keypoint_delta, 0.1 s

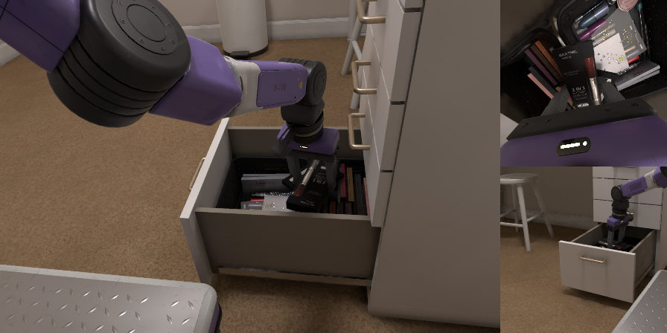R 85 531 601, 12 98 14, -89 5 45, 66. Camera 731, -7 62 78, 99 11 0

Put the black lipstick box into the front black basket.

R499495500496499502504499498
